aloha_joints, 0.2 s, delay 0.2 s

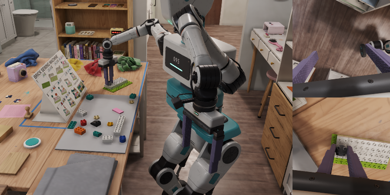R joints 74 108 -96 87 97 -69 43, 226 -668 46, 1 0 -100, -91 -41 -1, 30. L joints 143 -10 117 103 40 71 110, 354 472 286, 0 0 -100, 0 -100 0, 128. Torso joints 304. Base. Camera 837 1064 861, -41 -79 -45, -89 45 1
[2.488, -0.180, 2.050, 1.792, 0.693, 1.241, 1.914, 1.00, 1.299, 1.891, -1.681, 1.516, 1.689, -1.204, 0.743, 0.23, 0.304, 0.000, 0.000, 0.000]

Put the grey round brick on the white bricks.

[2.489, -0.179, 2.049, 1.791, 0.692, 1.243, 1.914, 1.00, 1.296, 1.899, -1.671, 1.528, 1.685, -1.209, 0.750, 0.35, 0.303, 0.000, 0.000, 0.000]
